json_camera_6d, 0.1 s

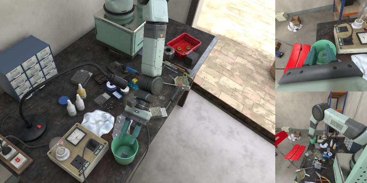R -39 176 791, -39 92 -4, -90 -37 25, 33. Camera 853, 6 -63 -78
{"arm": {"position": [-0.039, 0.176, 0.791], "rotation": [-0.218, -0.135, -0.967, -0.896, -0.366, 0.253], "gripper": 0.033}}

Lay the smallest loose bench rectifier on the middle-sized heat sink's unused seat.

{"arm": {"position": [-0.022, 0.151, 0.806], "rotation": [-0.333, -0.107, -0.937, -0.853, -0.389, 0.348], "gripper": 0.033}}
